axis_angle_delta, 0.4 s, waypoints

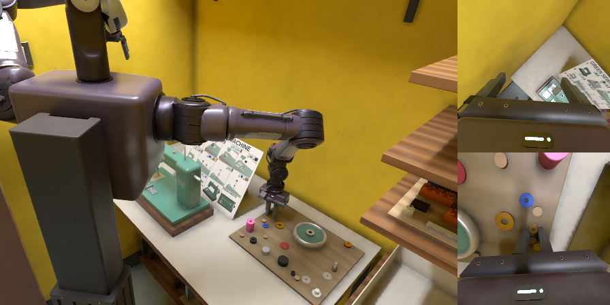R 364 -486 26, 0 0 -100, 45 89 0, 18. L 601 213 554, 38 -1 -92, -1 -100 1, 110. Base. Camera -601 -372 822, 87 7 -48, 11 -99 6

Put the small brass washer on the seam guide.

right position: -1.4 0.6 5.0; rotation: 0.01 0.00 1.00 6.6; gripper: 0.0
left position: 0.0 0.0 0.0
base: 0.0 0.0 0.0
